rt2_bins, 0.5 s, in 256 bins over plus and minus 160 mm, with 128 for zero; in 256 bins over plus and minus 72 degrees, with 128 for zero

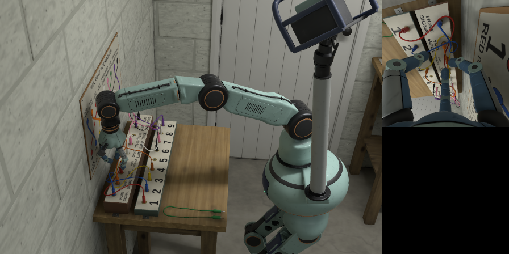R 631 186 171, 0 -11 -99, 76 -64 7, 34, tips 0 -45 147, 13 8 146, -13 8 147. Base. Camera 253 1469 1239, 7 -82 -57, -100 -9 2

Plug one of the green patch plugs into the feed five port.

0 65 138 133 128 135 142 193 128 128 128 128 128 128 128 128 128 128 128 128
